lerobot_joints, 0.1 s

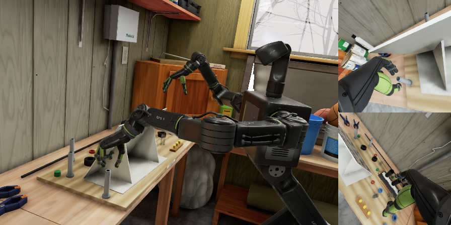R joints 42 80 3 113 83 -101 22, 385 -428 347, 0 0 -100, 100 0 0, 96, tips 15 -12 123, 21 106 124, 4 106 125, -13 107 122, -28 104 102. L joints 93 33 -97 83 62 -63 59, 627 147 154, 0 0 -100, -100 0 0, 32, tips 15 -24 125, 23 -71 125, 7 -70 125, -10 -40 66, -21 -39 60. Torso joints 355. Base. Camera 496 1045 584, -6 -97 -24, -99 3 12
{"right_j1.pos": 41.8, "right_j2.pos": 79.6, "right_j3.pos": 3.0, "right_j4.pos": 112.6, "right_j5.pos": 83.3, "right_j6.pos": -101.2, "right_j7.pos": 22.2, "right_grip.pos": 100, "right_thumb_x.pos": 14.9, "right_thumb_y.pos": -12.0, "right_thumb_z.pos": 123.1, "right_index_x.pos": 21.1, "right_index_y.pos": 105.6, "right_index_z.pos": 124.2, "right_middle_x.pos": 3.9, "right_middle_y.pos": 106.3, "right_middle_z.pos": 125.3, "right_ring_x.pos": -12.6, "right_ring_y.pos": 106.7, "right_ring_z.pos": 121.6, "right_little_x.pos": -28.2, "right_little_y.pos": 104.3, "right_little_z.pos": 102.2, "left_j1.pos": 93.0, "left_j2.pos": 32.6, "left_j3.pos": -97.1, "left_j4.pos": 82.8, "left_j5.pos": 62.0, "left_j6.pos": -62.9, "left_j7.pos": 59.0, "left_grip.pos": 33, "left_thumb_x.pos": 14.6, "left_thumb_y.pos": -23.8, "left_thumb_z.pos": 124.6, "left_index_x.pos": 23.4, "left_index_y.pos": -70.7, "left_index_z.pos": 125.1, "left_middle_x.pos": 6.7, "left_middle_y.pos": -69.9, "left_middle_z.pos": 125.4, "left_ring_x.pos": -9.8, "left_ring_y.pos": -40.1, "left_ring_z.pos": 66.2, "left_little_x.pos": -21.5, "left_little_y.pos": -39.1, "left_little_z.pos": 59.9, "t1.pos": 355.3, "forward.pos": 0.0, "left.pos": 0.0, "turn_left.pos": 0.0}

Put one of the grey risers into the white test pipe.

{"right_j1.pos": 41.9, "right_j2.pos": 79.6, "right_j3.pos": 2.9, "right_j4.pos": 112.6, "right_j5.pos": 83.3, "right_j6.pos": -101.2, "right_j7.pos": 22.2, "right_grip.pos": 100, "right_thumb_x.pos": 14.9, "right_thumb_y.pos": -12.0, "right_thumb_z.pos": 123.1, "right_index_x.pos": 21.1, "right_index_y.pos": 105.6, "right_index_z.pos": 124.3, "right_middle_x.pos": 3.9, "right_middle_y.pos": 106.3, "right_middle_z.pos": 125.3, "right_ring_x.pos": -12.6, "right_ring_y.pos": 106.7, "right_ring_z.pos": 121.6, "right_little_x.pos": -28.2, "right_little_y.pos": 104.3, "right_little_z.pos": 102.2, "left_j1.pos": 92.7, "left_j2.pos": 32.6, "left_j3.pos": -97.1, "left_j4.pos": 82.2, "left_j5.pos": 61.9, "left_j6.pos": -62.3, "left_j7.pos": 58.6, "left_grip.pos": 33, "left_thumb_x.pos": 14.7, "left_thumb_y.pos": -23.4, "left_thumb_z.pos": 124.6, "left_index_x.pos": 23.3, "left_index_y.pos": -70.7, "left_index_z.pos": 125.0, "left_middle_x.pos": 6.8, "left_middle_y.pos": -70.1, "left_middle_z.pos": 125.4, "left_ring_x.pos": -9.8, "left_ring_y.pos": -40.1, "left_ring_z.pos": 66.2, "left_little_x.pos": -21.3, "left_little_y.pos": -39.1, "left_little_z.pos": 60.0, "t1.pos": 355.3, "forward.pos": 0.0, "left.pos": 0.0, "turn_left.pos": 0.0}
